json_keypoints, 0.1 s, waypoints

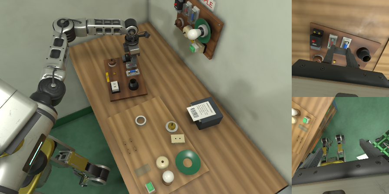R 352 -197 331, 0 0 -100, 0 -100 0, 110. L 246 635 103, 0 0 -100, 48 -88 0, 33. Base. Camera 499 -152 933, -13 55 -82, 98 22 -1
{"right": {"points": [352.3, -196.7, 450.9, 352.3, -131.6, 330.9, 352.2, -261.6, 330.8]}, "left": {"points": [245.6, 635.8, 222.6, 258.4, 612.0, 102.7, 232.8, 658.7, 102.5]}, "base": [0.0, 0.0, 0.000]}

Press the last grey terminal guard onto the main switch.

{"right": {"points": [352.3, -196.5, 451.0, 352.3, -131.5, 331.0, 352.3, -261.5, 330.9]}, "left": {"points": [238.4, 662.0, 223.6, 243.1, 653.5, 103.5, 233.7, 671.4, 103.6]}, "base": [0.8, -0.1, 0.000]}
